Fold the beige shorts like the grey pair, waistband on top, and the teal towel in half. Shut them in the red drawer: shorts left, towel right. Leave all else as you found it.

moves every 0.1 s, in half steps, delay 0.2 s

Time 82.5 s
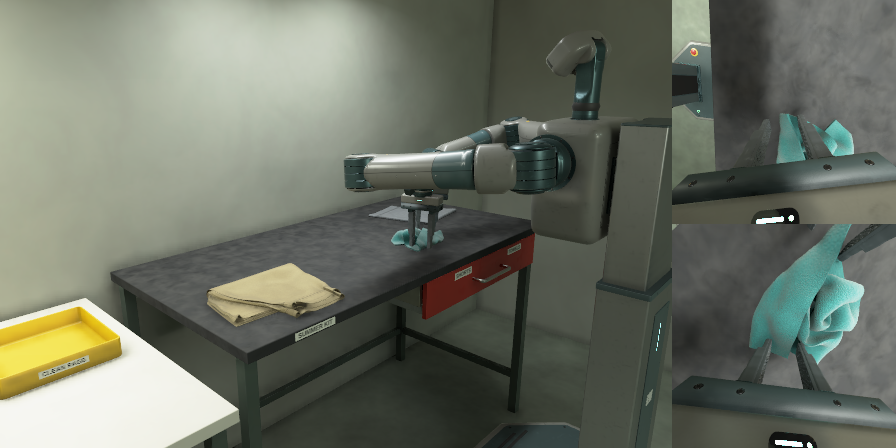C515 R578637719492600500400492501044e663550742 L568637674500600500413500549044e517561607

R507498498 L503498497
R508498496500500500496 L503498497500500500495
R510498497
R509500499500500500495 L503498497502500501494
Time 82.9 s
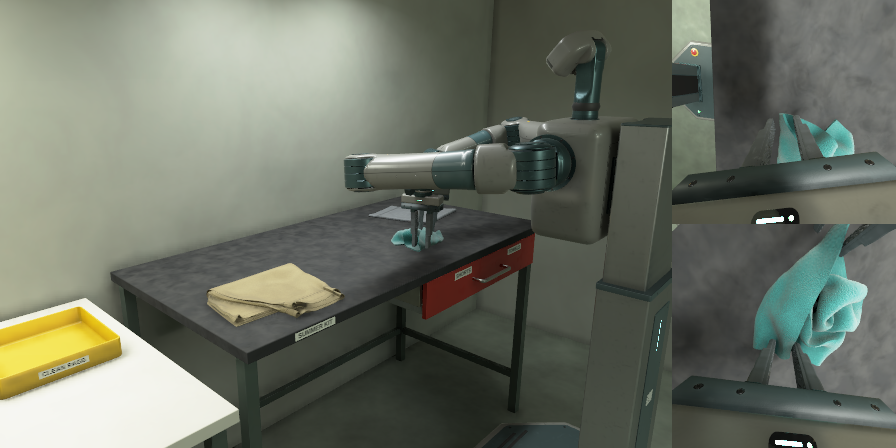C515 R579638719492600500400492501031e663550742 L568636674500600500413500549035e517561607

R509500499
R509500499500500500496 L503498497500500500495
hold
R507498498500500500495 L503498497500500500495
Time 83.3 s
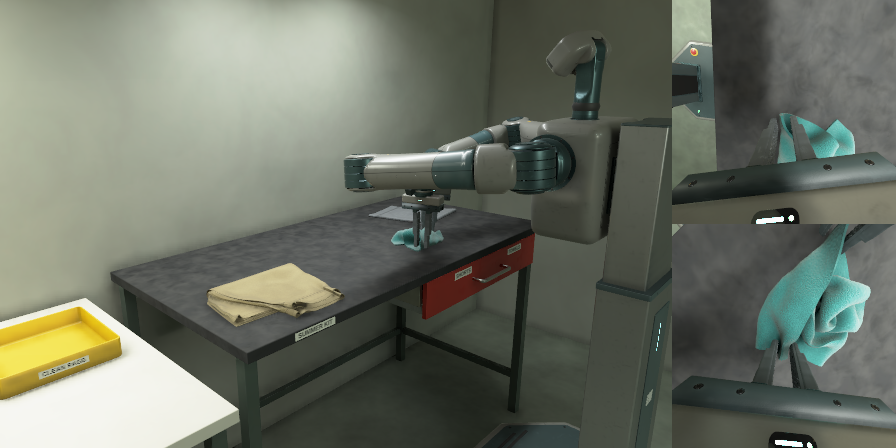C515 R580638719492600500400492500022e665550743 L568636674500600500413500549024e517561607

R507498498
R509498499500500500493 L503498497500500500486
R510498497500500500493
R510498497
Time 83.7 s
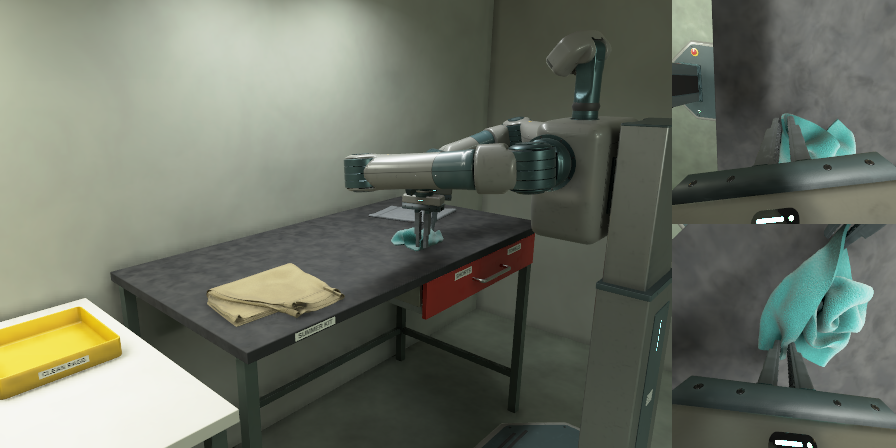C515 R581638719492600500400492500014e666550743 L569636674500600500413500549014e517561607

hold
hold
hold
hold
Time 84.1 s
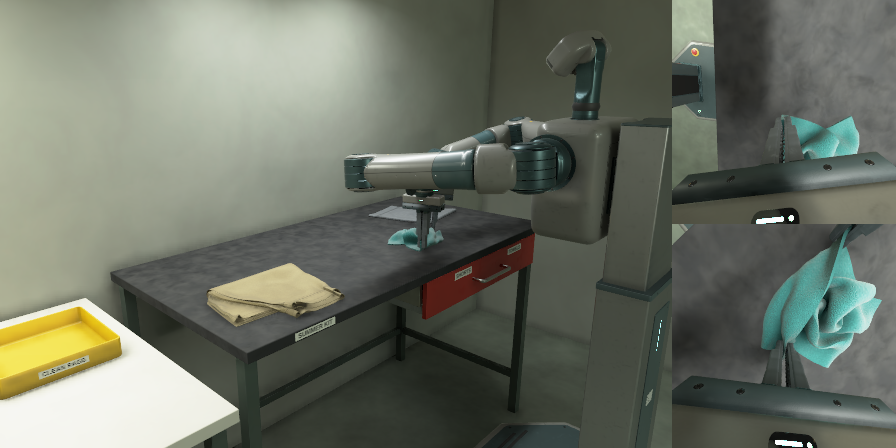C515 R582638719492600500400492500006e667550743 L569636674500600500413500549003e517561607

hold
R503482497501504498500 L499482497
R503464497501508496500 L497464497500502500500
R502446494500510494500 L492446497502504501500
R503438492501512492500 L491438497
R501430492499514491500 L488430498500504500500
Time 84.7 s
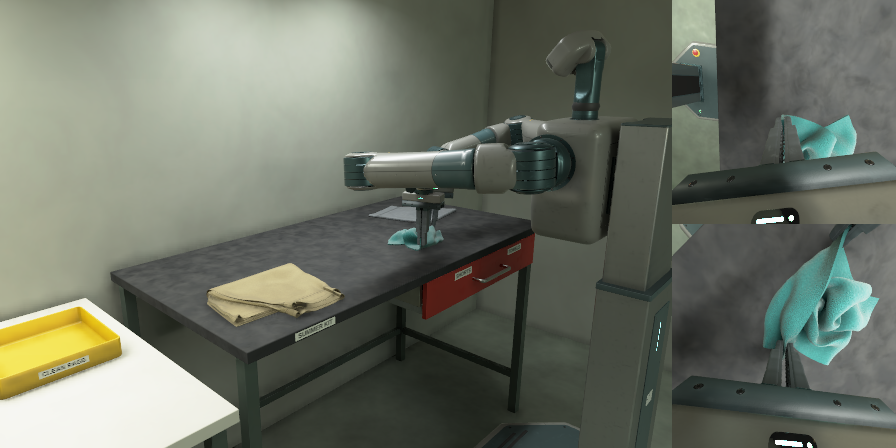C515 R583636719493600500400493502006e667549743 L568634674500600500413500549003e517560607

R500426494499514491500 L485424499500506500500
R499418496500518494500 L479418499501508503500
R498414495503520499500 L477414500503508503500
R494406494504522501500 L470408500504508506500
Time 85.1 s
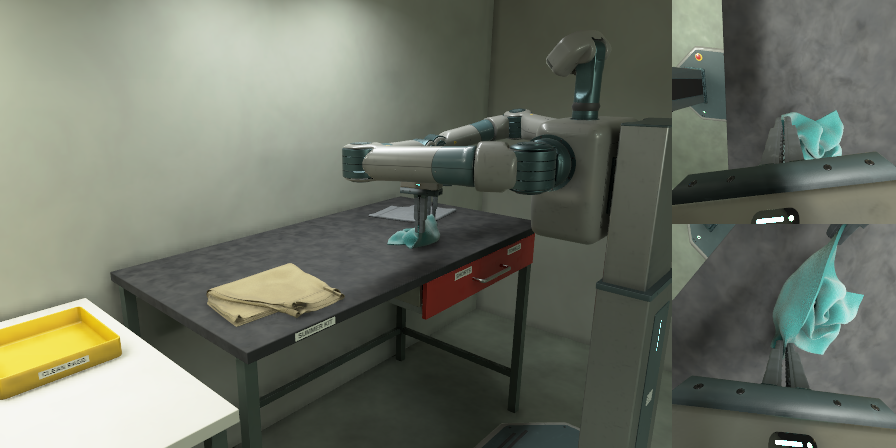C515 R583624718498600500401498511006e665543742 L566622674500600500415500552003e516553605

R490404492505524504500 L465406502504510506500
R486398491504526506500 L458402504504510506500e496440482
R482396491504528506500 L455402507504510506500e498440482
R480394491504528506500 L452398508506510506500e499440480
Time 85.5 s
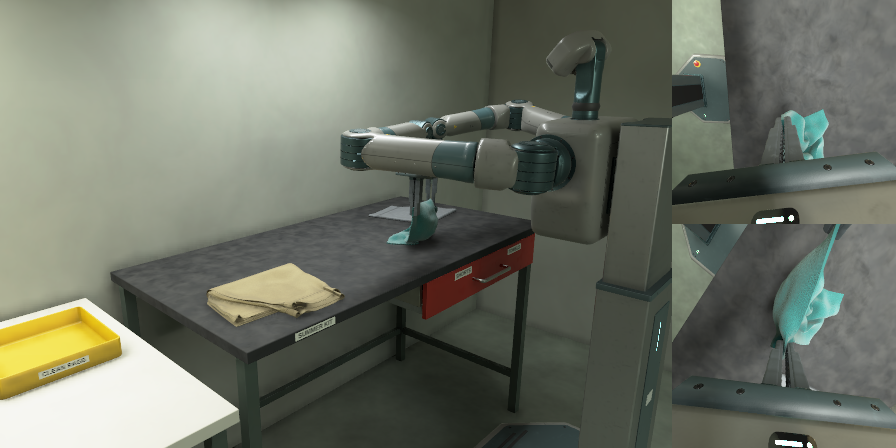C515 R582611717498600502402497522006e664535741 L562609674498600502417497555003e515545603

R479392493504528508500 L452398508506512506500e500444481
R479392493506528508500 L452396508506512506500
R479392493506528508500 L454394509506510508500
R479392493506526508500 L456394510506508508500
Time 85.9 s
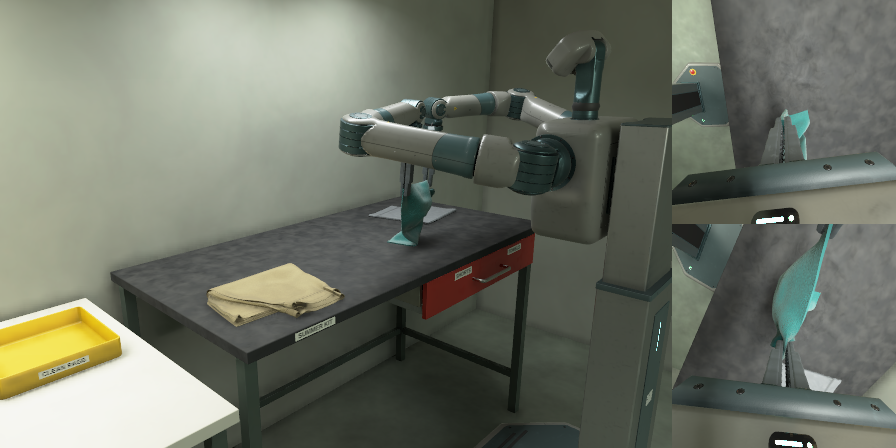C515 R578591716494600505408492539006e663525739 L553591676495600506421492561003e514534599

R479394493505524510500e490440475 L459396509507508509500
R480398495505522510500 L461398507507508509500
R480400495505520510500 L461402507507508509500
R480404495505520510500 L463406508507506509500
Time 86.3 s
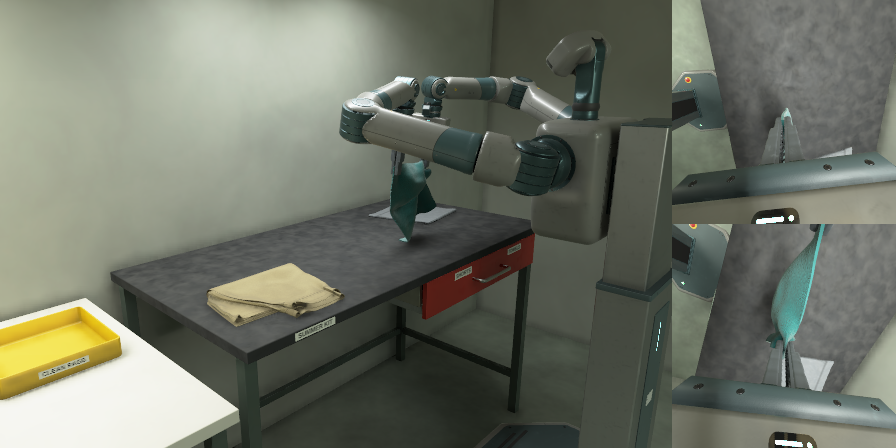C515 R574574715490599509415487551006e662515735 L545574678491599510425487565003e515526597

R480408497505518510500 L466410507506506508500e517440489
R482414498505518510500 L469414508506506508500e520432486
R484418498506516508500 L472418507506506508500e521436488
R486424497504516508500 L476424506506506508500
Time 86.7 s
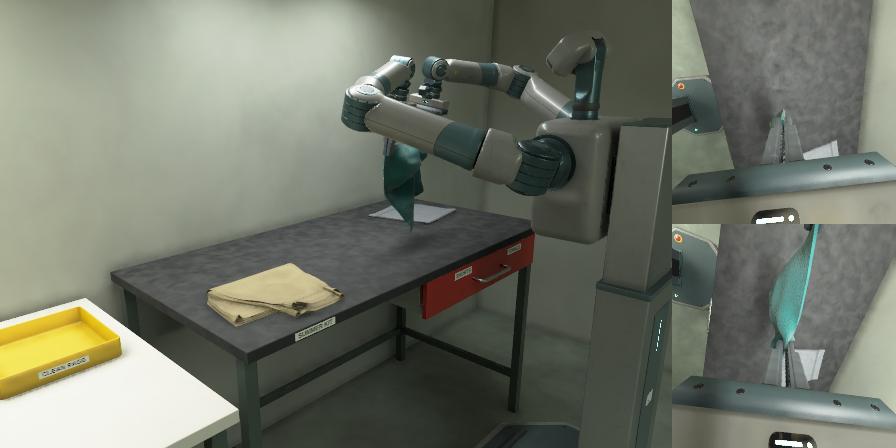C515 R571558715486598513422481560006e661506731 L539558679487598513428481567003e517517595

R486430497504514508500 L476432506506504508500
R486438497504512508500 L479440505506504506500
R488448498504510506500 L481446506504504506500
R494464500503508503500 L489464502
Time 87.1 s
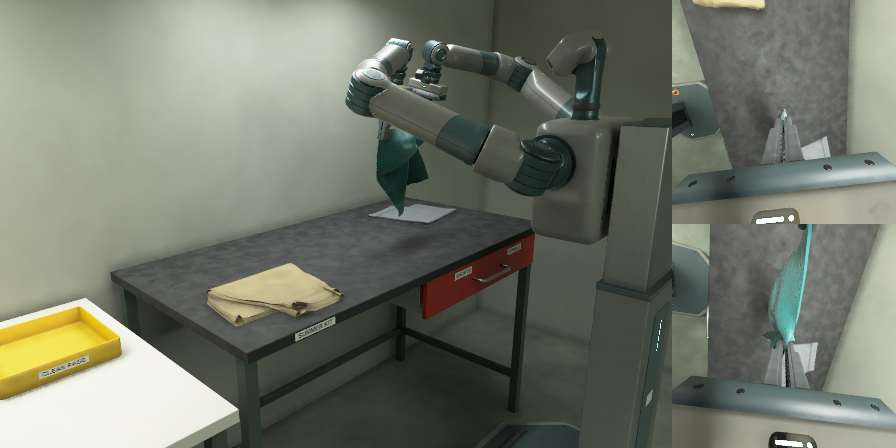C515 R568546715483597517429476566006e660499727 L535546681483597517431476568003e520508593

L496480501
R501492498
hold
hold
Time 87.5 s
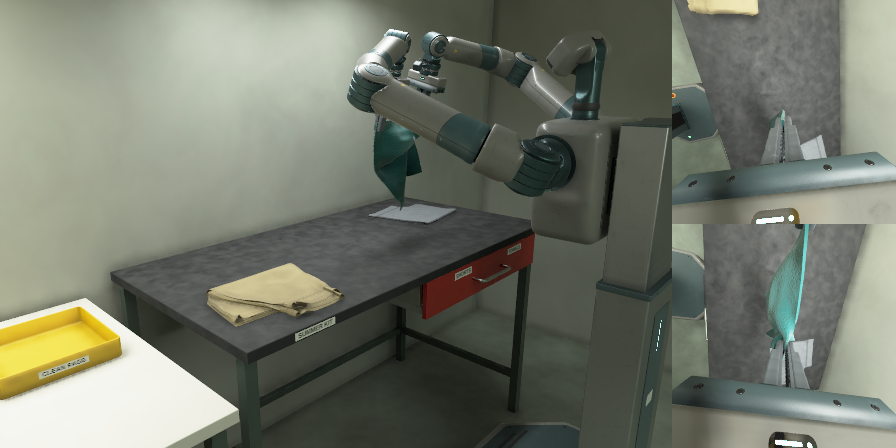C515 R567540715482597519432474569006e658496724 L532541681482597518432474569003e521505593

hold
hold
hold
R504498499 L505498498
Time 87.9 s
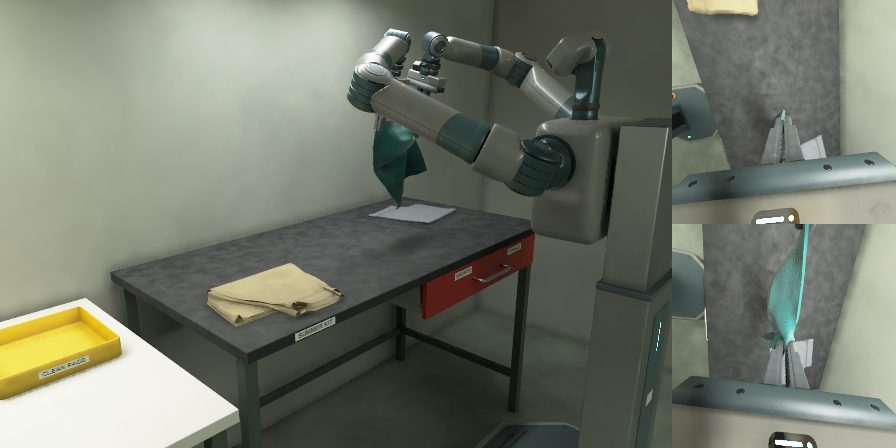C515 R566540715482597519432474569006e658496724 L532541682482597518432474569003e522505593

hold
hold
hold
hold
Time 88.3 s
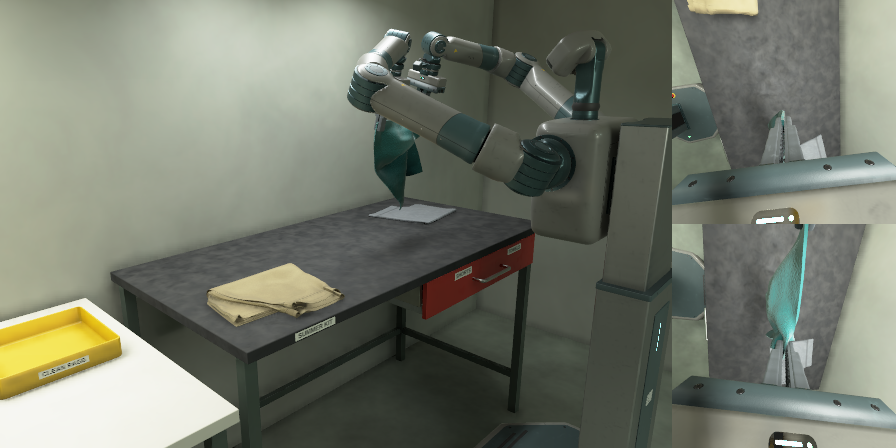C515 R567540715482597519432474569006e659496724 L533541681482597518432474569003e522505593

hold
hold
hold
hold
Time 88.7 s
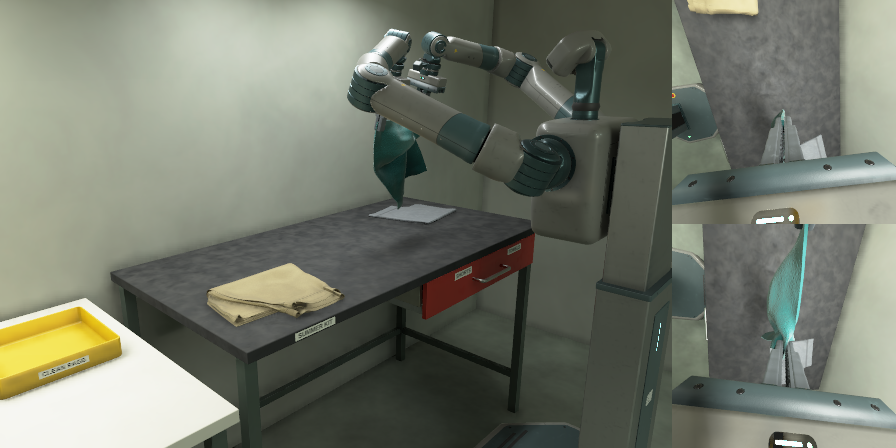C515 R567540715482597519432474569006e659496724 L533541681482597518432474569003e522505593

hold
hold
hold
hold
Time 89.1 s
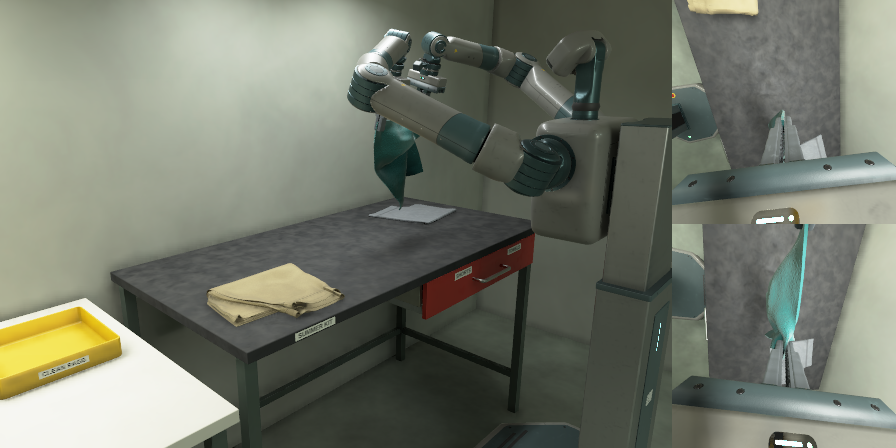C515 R567540715482597519432474569006e659496724 L533541681482597518432474569003e522505593

hold
hold
hold
hold
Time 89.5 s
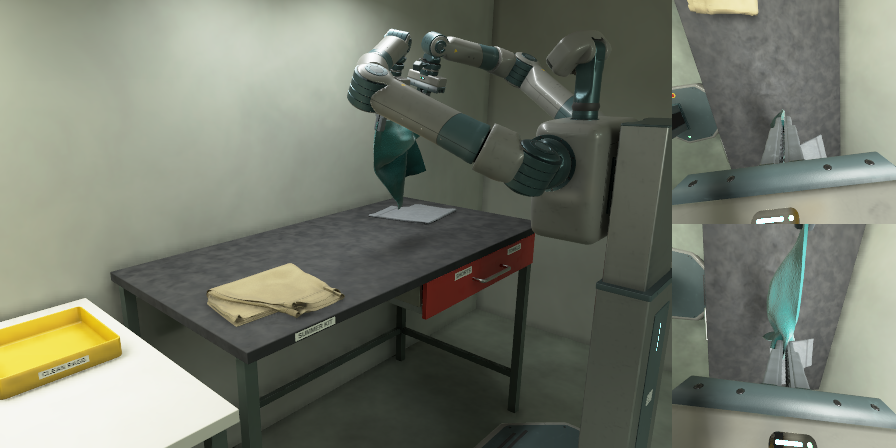C515 R567540715482597519432474569006e659496724 L533541681482597518432474569003e522505593

hold
hold
hold
hold
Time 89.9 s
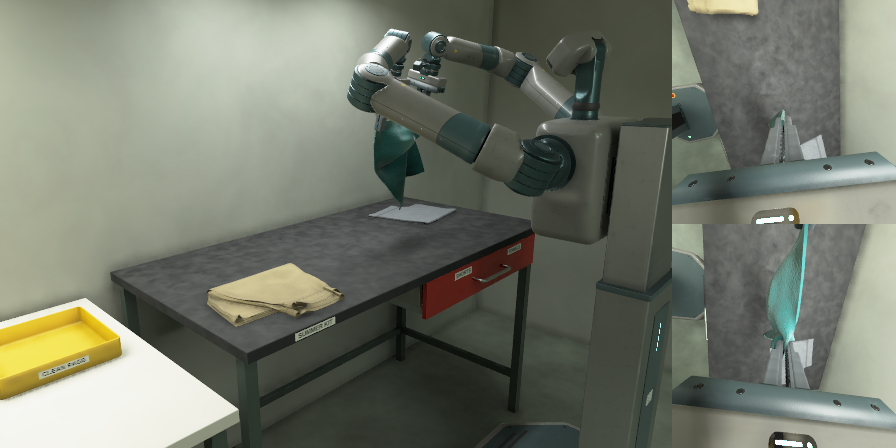C515 R567540715482597519432474569006e659496724 L533541681482597518432474569003e522505593

hold
hold
hold
hold
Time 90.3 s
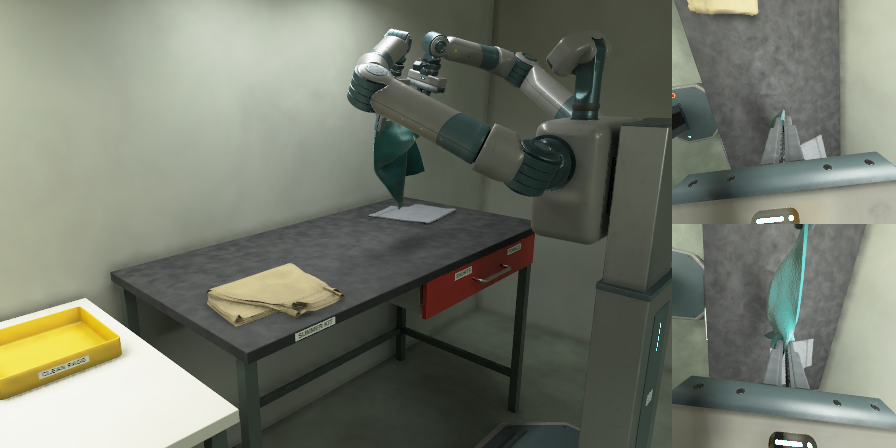C515 R567540715482597519432474569006e659496724 L533541681482597518432474569003e522505593

hold
hold
hold
hold
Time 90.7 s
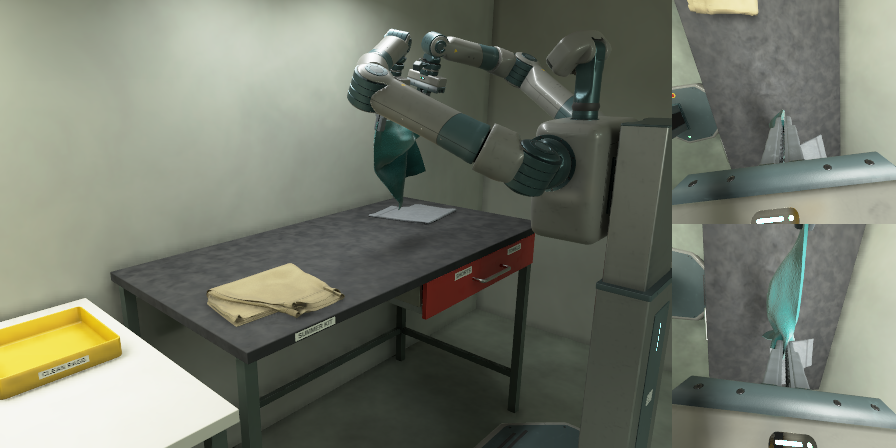C515 R567540715482597519432474569006e659496724 L533541681482597518432474569003e522505593

hold
hold
hold
hold
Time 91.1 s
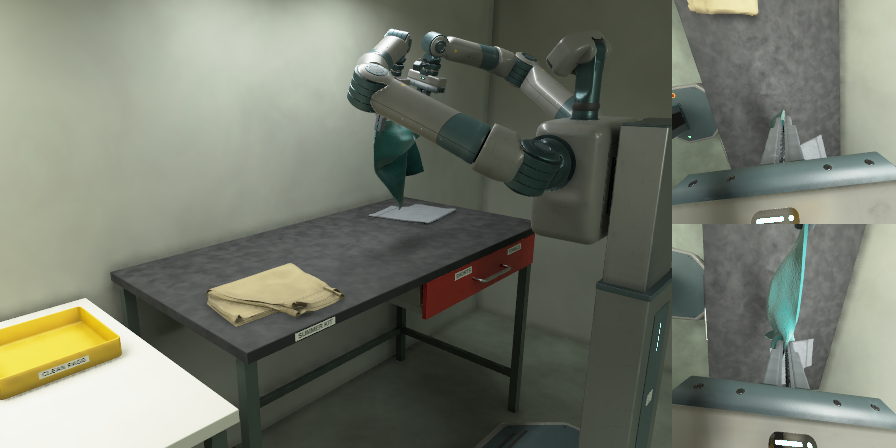C515 R567540715482597519432474569006e659496724 L533541681482597518432474569003e522505593

hold
hold
hold
hold
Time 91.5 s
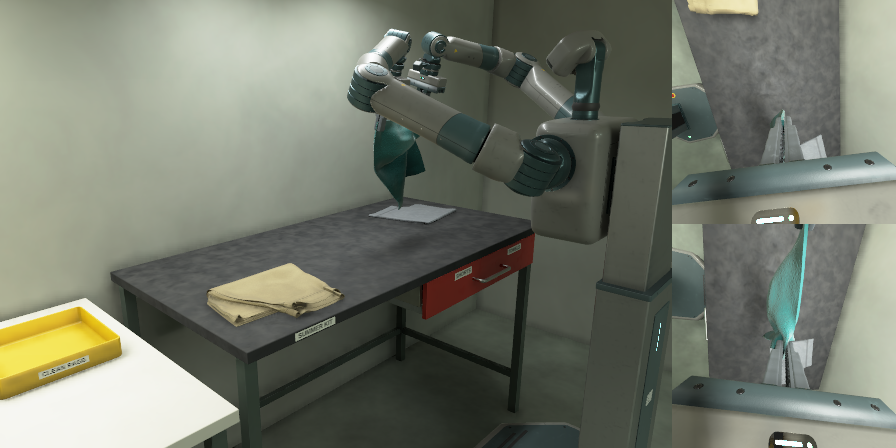C515 R567540715482597519432474569006e659496724 L533541681482597518432474569003e522505593

hold
hold
hold
hold
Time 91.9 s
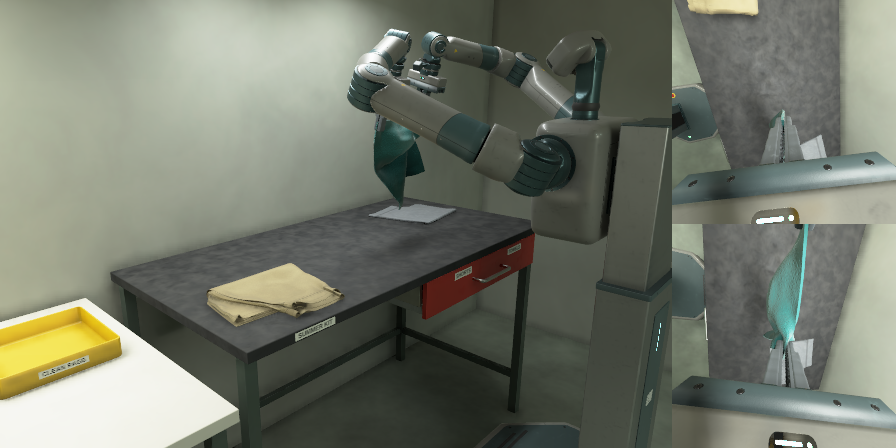C515 R567540715482597519432474569006e659496724 L533541681482597518432474569003e522505593

hold
hold
hold
hold
hold
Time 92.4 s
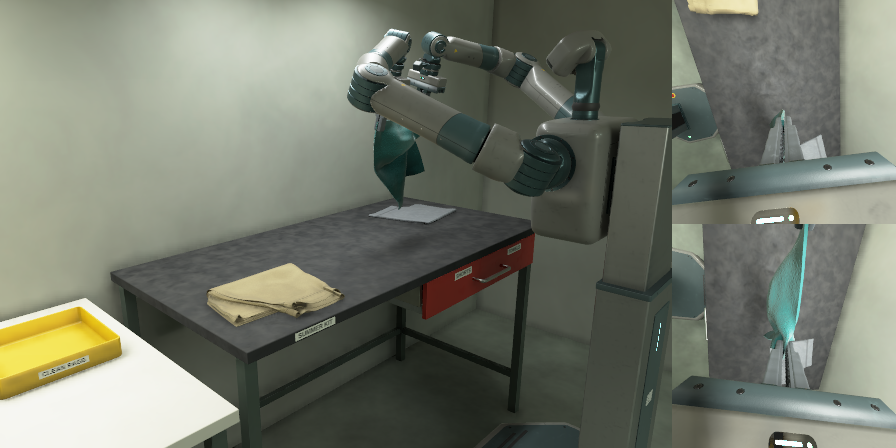C515 R567540715482597519432474569006e659496724 L533541681482597518432474569003e522505593

hold
R487500508501500503500 L486498510502500501500
R470500519503500503500 L470500519503500503500
R453504530504500506500 L453502530505500504500
R447506534504500506500 L446506534506500506500
R444510537506500506500e462512488 L440510536508500507500e499512515
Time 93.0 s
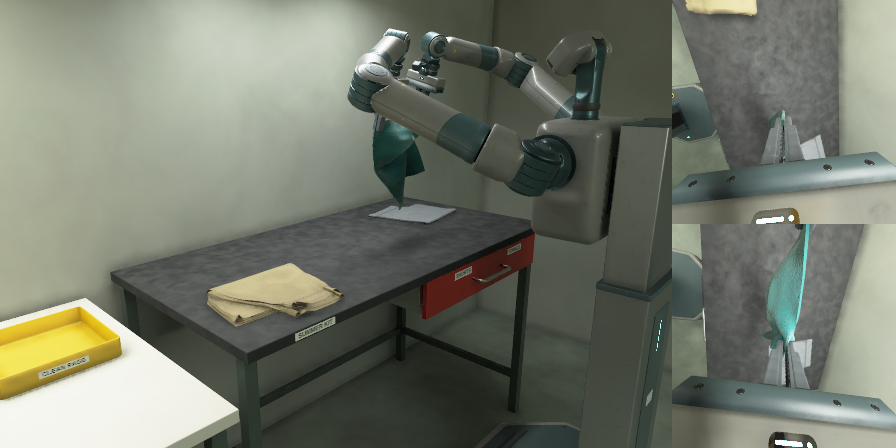C515 R565541716481596519432473569006e657496724 L531540683482596519432474569003e522505594

R442512539508500507500 L442514539507500509500e499514515
R440516542508500507500 L439516540507500509500e500516517
R440520544507500509500 L440520542509500510500e499522521
R438526548507500509500 L437526545509500510500e498526523
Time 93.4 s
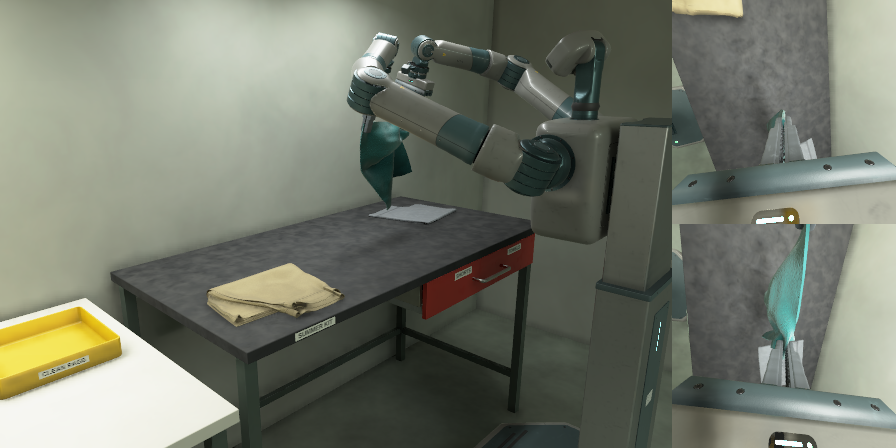C515 R555542722479595522433469568006e652498722 L521542689479595522433470568003e521507596

R438530550507500509500 L438532550510500508500e499528527
R434542553508500507500 L434542555508500507500
R435554557508500507500 L433554557506500506500
R438570554506500506500 L436570554506500506500
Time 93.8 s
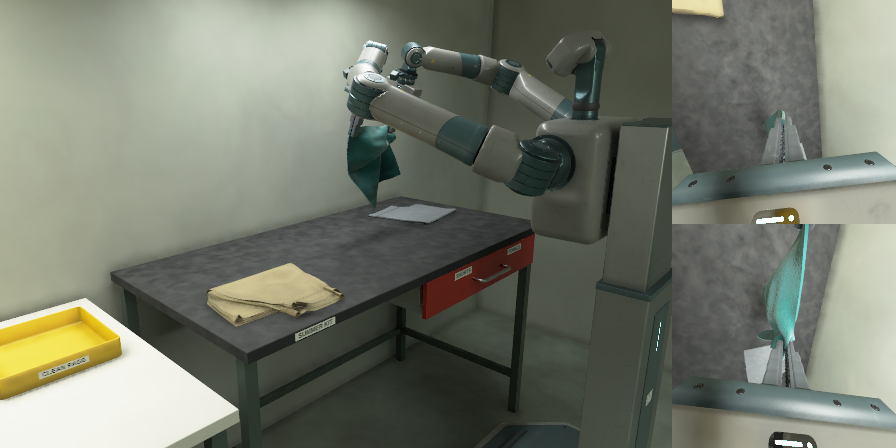C515 R545547730475593526434464566006e645502721 L511547697475593526435464566003e521511599

R449582548506500506500 L447582547506500506500
R472590526 L472590526
R497596503 L495594502
R523598478 L521598478e472552477
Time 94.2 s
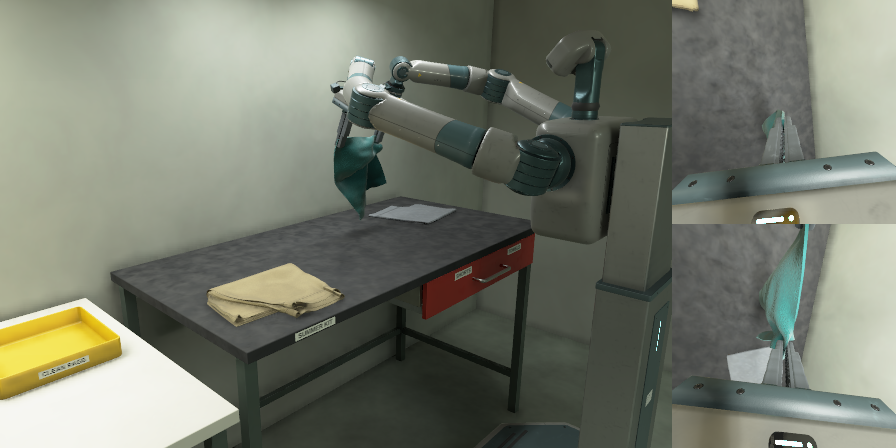C515 R534557739472592528436460565006e638510720 L500558706472592529436460565003e521518604

R539602461500500500500 L539602461500500500500e470550466
R549600452496500499500 L550602450497500497500e471546462
R553598447495500496500 L555598447496500494500
R558590444493500495500 L558592444494500494500
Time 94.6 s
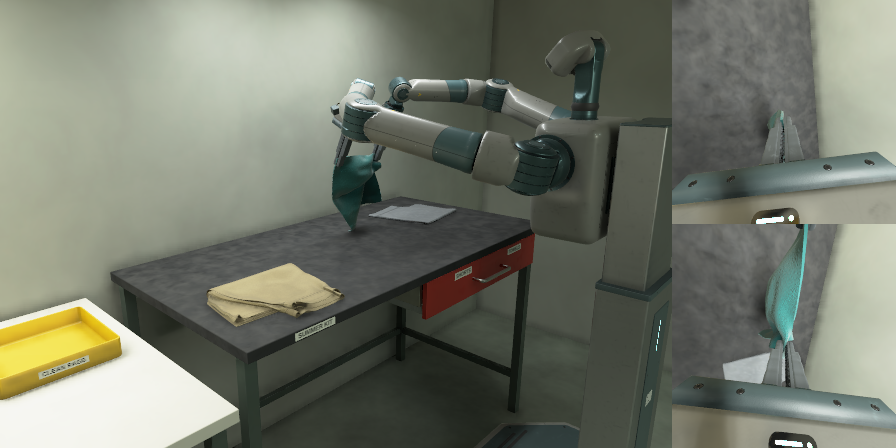C515 R535574738471591530436458565006e640517725 L501574705470591530436458565003e517526600

R563586437494500494500 L562586439494500494500
R566580434494500494500 L568580435494502494500
R569578431494500494500e519524517 L569576431494500494500
R570574429492500493500 L570574429494500494500
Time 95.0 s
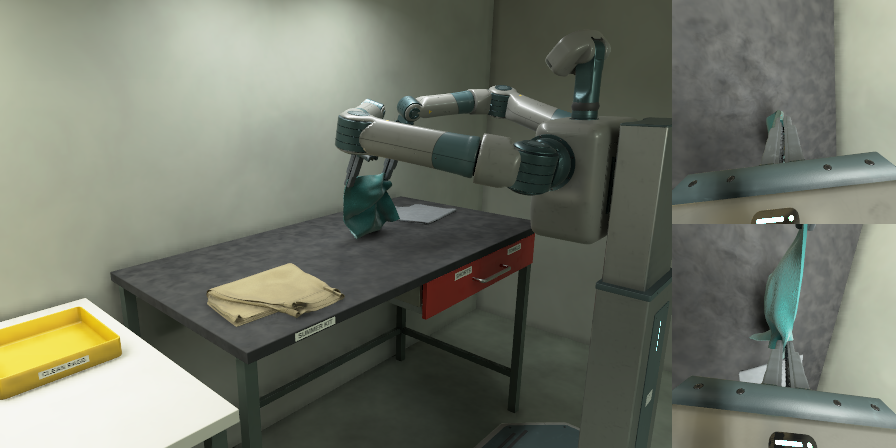C515 R544590729473592528435461566006e645522730 L510590696473592527435462566003e512533594

R569572431492500493500 L570574429492500493500e488534474
R568570433492500493500 L567572431492500493500e489530473
R568570435494500494500 L566570434494500494500
R565570436494500494500 L565566438494500494500
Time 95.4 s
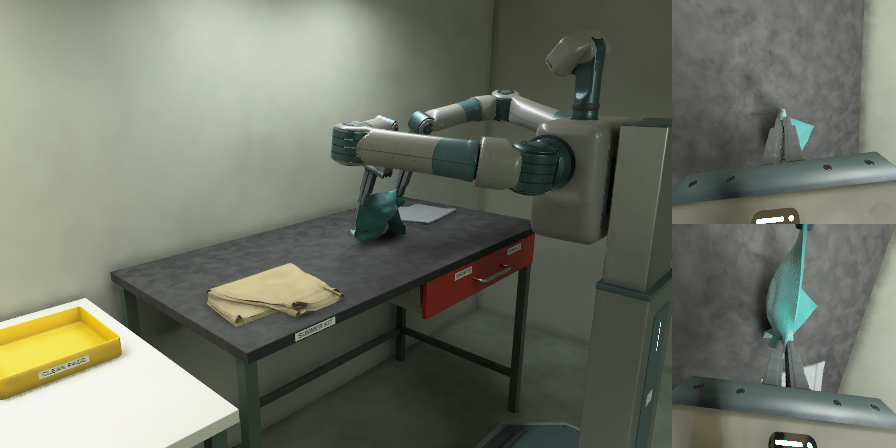C515 R555603718476594524434466567006e649526733 L521603685476594525434466567003e509540588

R562566439 L562566439494500494500
R559564442495500496500 L559564441
R558560444495500496500 L557560442495500496500
R556556446495500496500 L556556444495500496500
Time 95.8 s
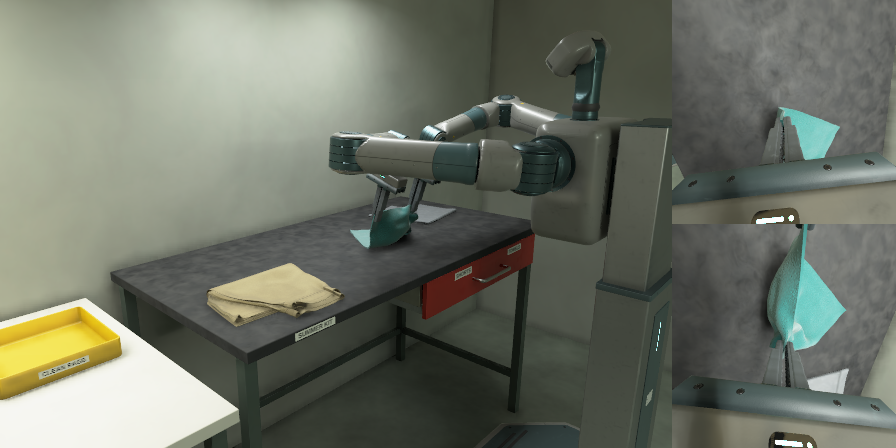C515 R565615707479595521433470568006e651531735 L531615674479595521433470568003e508545584

R554550445495500496500e497524503 L555550447496500494500
R553544447496500494500 L552544449496500494500
R550536450496500494500 L552538450496500494500
R549532452496500494500 L549532452495500496500
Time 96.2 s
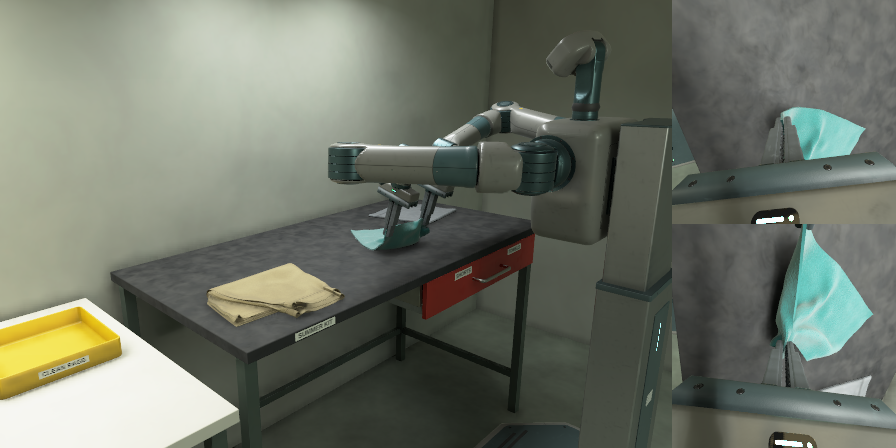C515 R573623700481596519432473568006e651536736 L539623666481596519432473568003e507551581

R546528455495500496500 L546526455495500496500
R543522458495500496500 L543522458495500496500e502510501
R539516463495500496500 L539518463495500496500
R528510474 L527510473
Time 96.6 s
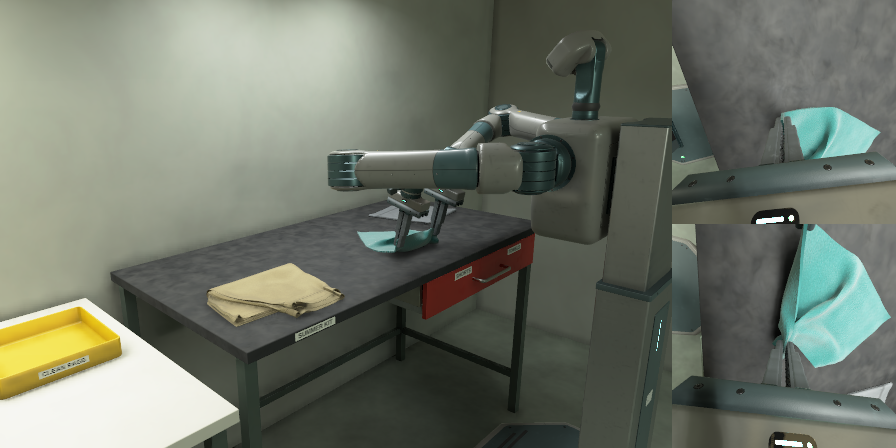C515 R582631690484597517432476569006e650539736 L548630657483597517432476569003e507555580

L516504485497500497500
hold
hold
hold
